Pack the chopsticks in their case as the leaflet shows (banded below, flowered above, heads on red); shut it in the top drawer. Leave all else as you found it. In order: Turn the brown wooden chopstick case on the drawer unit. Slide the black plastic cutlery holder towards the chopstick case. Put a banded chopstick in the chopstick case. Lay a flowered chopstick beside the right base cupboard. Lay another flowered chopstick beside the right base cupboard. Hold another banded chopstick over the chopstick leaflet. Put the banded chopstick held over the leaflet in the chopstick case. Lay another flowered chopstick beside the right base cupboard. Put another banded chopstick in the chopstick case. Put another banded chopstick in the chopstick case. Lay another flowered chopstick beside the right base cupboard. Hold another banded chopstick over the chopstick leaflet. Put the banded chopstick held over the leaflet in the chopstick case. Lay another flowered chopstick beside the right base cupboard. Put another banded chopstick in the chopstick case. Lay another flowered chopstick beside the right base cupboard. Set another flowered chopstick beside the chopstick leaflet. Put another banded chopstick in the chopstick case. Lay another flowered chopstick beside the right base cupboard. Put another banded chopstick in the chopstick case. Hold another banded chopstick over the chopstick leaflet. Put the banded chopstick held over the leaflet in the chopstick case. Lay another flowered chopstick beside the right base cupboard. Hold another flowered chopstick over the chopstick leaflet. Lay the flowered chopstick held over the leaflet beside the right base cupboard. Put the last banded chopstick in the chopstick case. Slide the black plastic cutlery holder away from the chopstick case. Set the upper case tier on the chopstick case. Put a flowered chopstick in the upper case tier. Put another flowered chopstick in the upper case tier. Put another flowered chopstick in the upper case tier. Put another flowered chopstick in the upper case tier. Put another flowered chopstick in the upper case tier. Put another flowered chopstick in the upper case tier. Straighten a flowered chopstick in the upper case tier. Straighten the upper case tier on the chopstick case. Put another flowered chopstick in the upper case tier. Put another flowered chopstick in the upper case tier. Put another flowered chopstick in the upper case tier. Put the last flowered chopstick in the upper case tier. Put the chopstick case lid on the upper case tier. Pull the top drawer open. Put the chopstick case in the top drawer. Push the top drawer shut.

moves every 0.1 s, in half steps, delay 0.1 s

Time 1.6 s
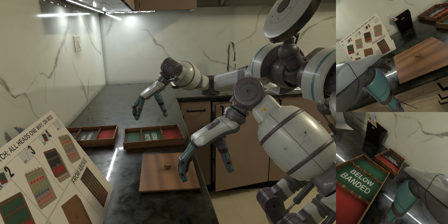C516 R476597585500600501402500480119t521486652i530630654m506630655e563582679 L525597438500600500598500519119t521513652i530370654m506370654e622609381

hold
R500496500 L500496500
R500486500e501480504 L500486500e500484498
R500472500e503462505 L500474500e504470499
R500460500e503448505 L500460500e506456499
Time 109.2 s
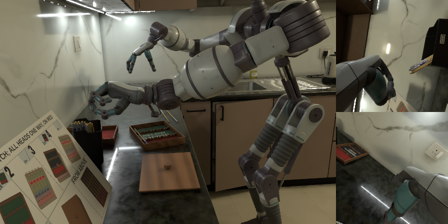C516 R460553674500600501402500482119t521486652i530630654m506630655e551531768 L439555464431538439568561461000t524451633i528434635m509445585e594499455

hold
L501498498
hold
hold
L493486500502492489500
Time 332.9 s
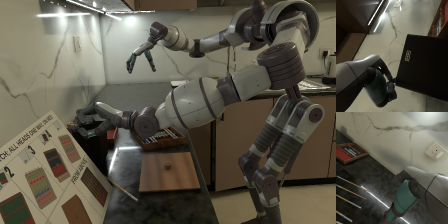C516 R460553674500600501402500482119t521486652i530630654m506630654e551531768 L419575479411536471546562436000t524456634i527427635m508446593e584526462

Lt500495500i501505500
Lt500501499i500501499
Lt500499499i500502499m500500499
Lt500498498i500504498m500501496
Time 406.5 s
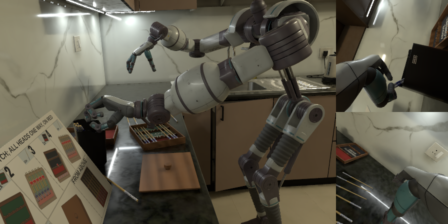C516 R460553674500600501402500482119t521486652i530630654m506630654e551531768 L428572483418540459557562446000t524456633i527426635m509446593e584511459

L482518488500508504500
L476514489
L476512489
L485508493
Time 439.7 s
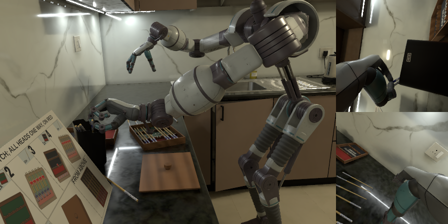C516 R460553674500600501402500482119t521486652i530630654m506630654e551531768 L431572482425530440563560451000t524453633i527432635m509446584e578509462

L513460468m500499498e530476484
L517448459501500498500e536468481
L520430444501498498500e555464474
L523422439e563466472
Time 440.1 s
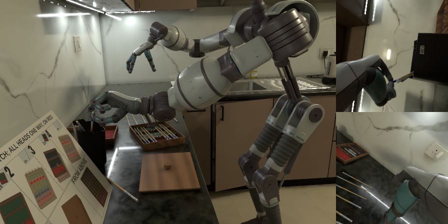C516 R460553674500600501402500482119t521486652i530630654m506630654e551531768 L434563475426530440564560452000t524453633i527432635m509445582e584504459

L525416435501498498500e564466475
L524414434e565468478
L524410434501498498500e560470481
L525414433
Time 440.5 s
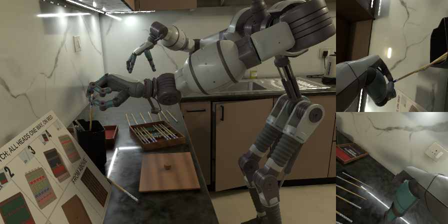C516 R460552674500600501402500482119t521486652i530630654m506630654e551530768 L439545461427531439565560453000t524453633i527432635m509445582e597497454

L525408433501498498500
L522420436
L519430448e541484491
L513448461
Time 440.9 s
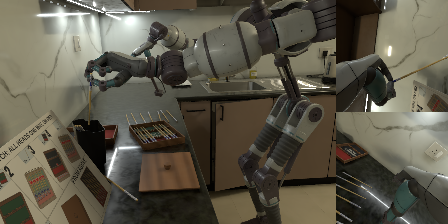C516 R460553674500600501402500482119t521486652i530630654m506630654e551530768 L444528448428532439566559454000t524452633i527432635m509445582e609494450

L509462472
L505474482
L505486489
L503492492
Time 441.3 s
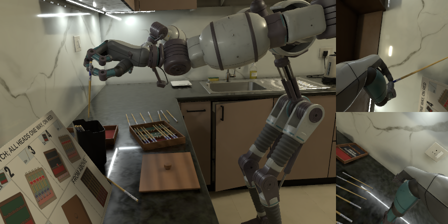C516 R460553674500600501402500482119t521486652i530630654m506630654e551531768 L446521443428532439566559454000t524452633i527432635m509445582e614492449

hold
hold
hold
L514488533514500500500
L531478563528498497500
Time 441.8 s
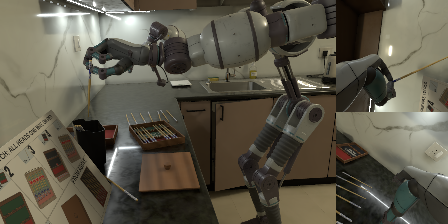C516 R460553674500600501402500482119t521486652i530630654m506630654e551531768 L446520442428532439566559454000t524452633i527432635m509445582e615492449

L540474581535498497500e531482496
Re500502500 L540484581537498495500e525482497
L539496580536496492500e519484500
L535512578535496490500e517504496
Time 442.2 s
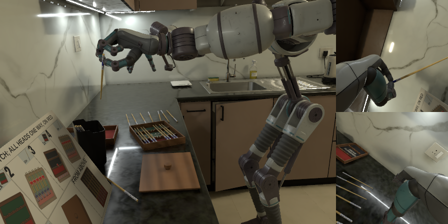C516 R460552674500600501402500482119t521486652i530630654m506630654e551530768 L454516457429546447567567469000t524452633i527432635m509445582e620489449

L534510577534494491500e511506498
L537524576534494488500
L537530576533494486500
L537540576533494486500
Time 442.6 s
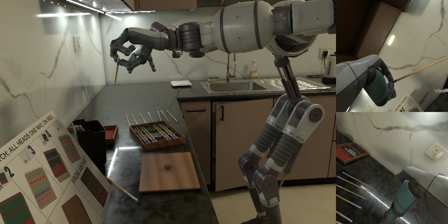C516 R460553674500600501402500482119t521486652i530630654m506630654e551531768 L461520473435563458573567488000t524452633i527432635m509445582e623489448

L535548575531492485500
L533556574531492482500
L531562570527492480500e476490504
L530564567525492480500e469490504
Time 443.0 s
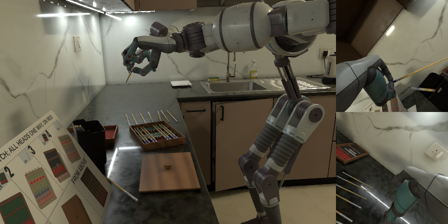C516 R460553674500600501402500482119t521486652i530630654m506630654e551531768 L469530490445578471580559507000t524452633i527432635m509445582e621490449

L529568566524492482500e466492504
L529576562522492481500e463498505
L526574560522494481500e462496507
L525578557520494480500
